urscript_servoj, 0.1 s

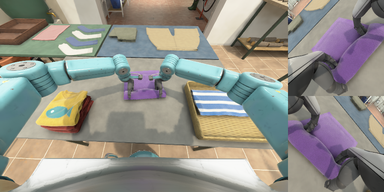R joints 77 25 -83 88 59 -78 56, 511 -92 840, -37 -5 -93, 92 13 -38, 66, tips 15 7 124, 21 87 125, 4 88 125. L joints 85 24 -95 88 66 -74 67, 501 84 840, -41 2 -91, -91 3 41, 65, tips 15 -7 124, 21 -87 126, 4 -87 125. Torso joints 288. Base. Head 0 56. Camera 147 0 1330, 56 0 -83, 0 -100 0
servoj([1.3374, 0.4420, -1.4528, 1.5395, 1.0215, -1.3648, 0.9783]) # right
rq_move(80) # right
set_thumb([0.015, 0.007, 0.124]) # right
set_index([0.021, 0.087, 0.125]) # right
set_middle([0.004, 0.088, 0.125]) # right
servoj([1.4788, 0.4191, -1.6547, 1.5413, 1.1499, -1.2958, 1.1628]) # left
rq_move(81) # left
set_thumb([0.015, -0.007, 0.124]) # left
set_index([0.021, -0.087, 0.126]) # left
set_middle([0.004, -0.087, 0.125]) # left
set_torso([0.288])
set_base([0.000, 0.000, 0.0000])
set_head([0.0013, 0.9792])

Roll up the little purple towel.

servoj([1.3353, 0.4494, -1.4557, 1.5629, 1.0104, -1.3702, 0.9930]) # right
set_thumb([0.015, 0.006, 0.124]) # right
set_middle([0.005, 0.088, 0.125]) # right
servoj([1.4781, 0.4220, -1.6549, 1.5512, 1.1480, -1.2991, 1.1698]) # left
rq_move(80) # left
set_thumb([0.015, -0.006, 0.124]) # left
set_head([0.0030, 0.9767])
